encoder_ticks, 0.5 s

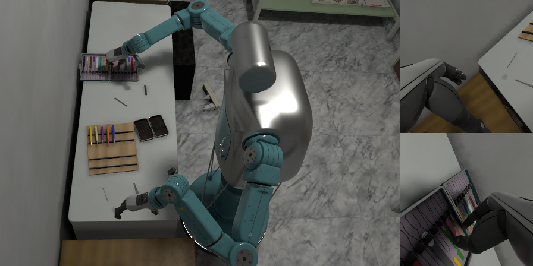R joints 66 67 -74 96 34 -56 36, 561 -458 205, 2 -41 -91, 100 6 0, 7, tips 15 31 124, 15 63 126, 6 44 74. L joints 34 60 -12 131 51 -90 40, 465 322 334, 0 0 -100, -100 0 0, 96, tips 15 12 123, 21 -106 124, 4 -106 125. Torso joints 257. Base. Camera 471 874 1598, -15 -56 -82, -99 9 13
2803,2808,1204,3143,2430,1410,2453,7,15,31,124,15,63,126,6,44,74,2429,2734,1909,3534,2628,1020,2505,96,15,12,123,21,-106,124,4,-106,125,257,0,0,2048

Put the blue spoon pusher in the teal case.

2836,2796,1234,3215,2467,1323,2458,5,15,33,124,15,61,126,6,44,74,2430,2733,1907,3533,2627,1019,2504,96,15,12,123,21,-106,124,4,-106,125,257,0,0,2048
